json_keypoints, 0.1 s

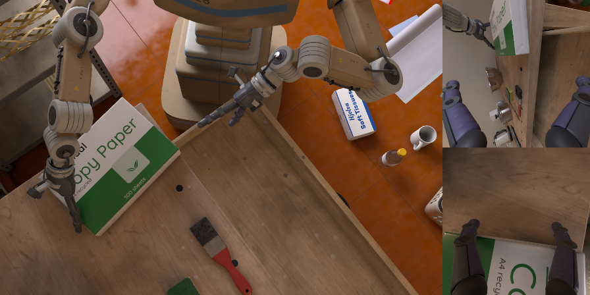R 723 -331 192, 60 -18 -78, -47 -87 -16, 126, tips 0 -74 146, 0 73 147. L 469 33 258, 62 -65 -45, -32 31 -90, 126, tips 0 102 126, 0 -102 129. Camera 771 95 1323, -23 -3 -97, -14 99 0
{"right": {"points": [651.1, -309.4, 285.3, 757.8, -268.0, 203.8, 688.8, -394.6, 180.3], "thumb": [0.0, -74.4, 146.1], "index": [0.0, 73.0, 147.0]}, "left": {"points": [394.3, 110.2, 311.4, 445.4, 55.5, 192.6, 491.7, 9.7, 323.4], "thumb": [0.0, 101.9, 126.2], "index": [0.0, -101.9, 128.9]}}

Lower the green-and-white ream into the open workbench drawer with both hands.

{"right": {"points": [636.4, -307.7, 287.8, 739.1, -269.3, 200.0, 659.7, -389.6, 176.0], "index": [0.0, 73.6, 146.8]}, "left": {"points": [395.8, 105.7, 307.5, 447.0, 50.9, 188.7, 493.2, 5.2, 319.6], "thumb": [0.0, 102.5, 125.9], "index": [0.0, -102.2, 128.7]}}
